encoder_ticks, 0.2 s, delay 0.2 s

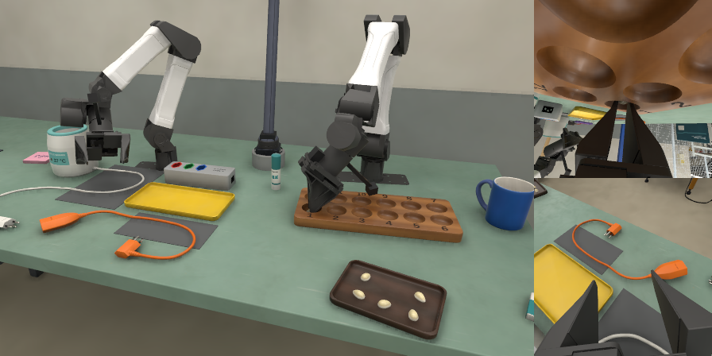R joints -53 -24 151 40 34 96, 300 -346 120, 74 39 -54, 54 -83 14, 75. L joints 20 -9 140 25 58 -50, 299 147 25, 15 -62 -77, 98 22 1, 14. Camera 1087 152 457, -90 -13 -42, -14 99 -1
1440,1774,3764,2501,2433,3143,75,2276,1947,3638,2327,2705,1476,14

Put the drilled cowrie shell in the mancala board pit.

1440,1774,3764,2501,2433,3143,75,2276,1950,3638,2327,2702,1476,19
